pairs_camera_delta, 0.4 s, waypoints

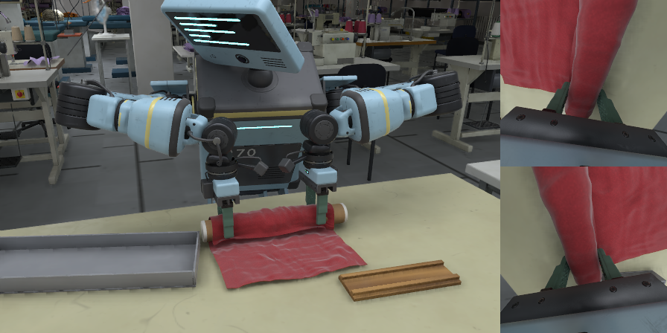R -54 133 940, 4 95 31, 25 29 -92, 50. L 154 111 989, 2 96 30, -25 -28 92, 50. Base. Camera 509, 0 -93 -37

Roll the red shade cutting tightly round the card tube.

R: position x=+1 y=+5 z=-9 rotation rx=+16.3 ry=-1.8 rz=+4.0 grip=-6 | L: position x=+4 y=+4 z=-8 rotation rx=+16.1 ry=-1.5 rz=+3.5 grip=-6 | base forward=+0 left=+0 turn_left=+0.0
